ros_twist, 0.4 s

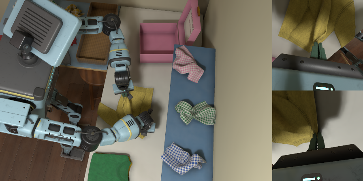R 590 -98 801, 0 1 -100, 100 0 0, 4. L 448 85 886, 2 1 -100, -93 -38 -2, 3. Base. Camera 623 -611 2399, -7 43 -90, 99 13 -1

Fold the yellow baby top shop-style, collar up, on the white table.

right_twist: {linear: {x: 0.000, y: 0.000, z: 0.000}, angular: {x: 0.00, y: 0.00, z: 0.00}}
right_gripper: {position: 0.001}
left_twist: {linear: {x: 0.088, y: 0.036, z: 0.006}, angular: {x: -0.02, y: 0.00, z: 0.65}}
left_gripper: {position: 0.003}
cmd_vel: {linear: {x: 0.000, y: 0.000}, angular: {z: 0.000}}
